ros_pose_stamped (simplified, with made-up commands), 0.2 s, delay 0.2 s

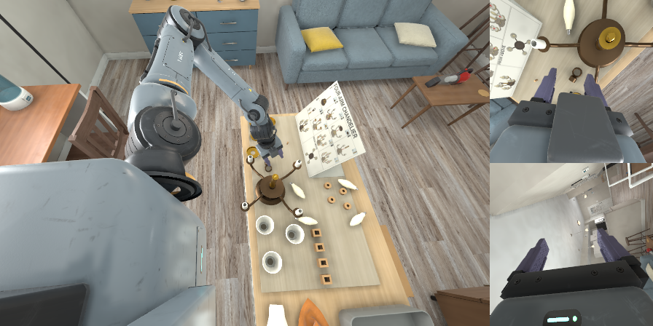R 579 -395 1482, 98 -5 18, 19 24 -95, 94. L 330 432 1000, 33 -11 -94, -88 -38 -27, 56. Base. Head 85 63. Camera 166 62 1723, 4 44 -89, 100 -9 0
right_pose: {position: {x: 0.5794, y: -0.3953, z: 1.4823}, orientation: {x: -0.378, y: 0.518, z: -0.486, w: 0.593}}
right_gripper: {position: 0.0940}
left_pose: {position: {x: 0.3296, y: 0.4316, z: 0.9998}, orientation: {x: -0.813, y: 0.555, z: -0.170, w: 0.051}}
left_gripper: {position: 0.0559}
base: {forward: 0.0000, left: 0.0000, turn_left: 0.000}
head: {pan: 1.483, tilt: 1.108}

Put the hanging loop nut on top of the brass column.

right_pose: {position: {x: 0.5793, y: -0.3953, z: 1.4823}, orientation: {x: -0.379, y: 0.518, z: -0.486, w: 0.593}}
left_pose: {position: {x: 0.3275, y: 0.4607, z: 0.9569}, orientation: {x: -0.750, y: 0.654, z: 0.039, w: 0.093}}
base: {forward: 0.0000, left: -0.0001, turn_left: 0.000}
head: {pan: 1.481, tilt: 1.108}
